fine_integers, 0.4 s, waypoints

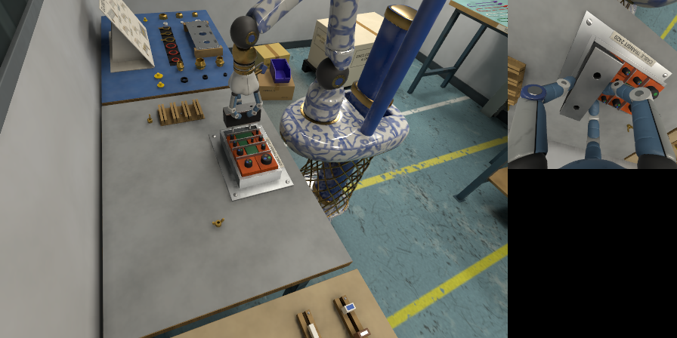R 405 54 149, -2 0 -100, 0 100 0, 36, tips 0 -36 147, 17 13 144, -17 13 144. Base. Camera 641 720 705, -26 -59 -77, -94 33 7
40545,5419,14887,46,-31240,44,3632,0,-3593,14702,1694,1285,14366,-1691,1293,14383,0,0,0

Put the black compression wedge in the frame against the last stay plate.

40579,5372,14715,10,-31243,134,2086,0,-686,13505,1573,-565,13849,-1674,-595,13957,-1,3,-2
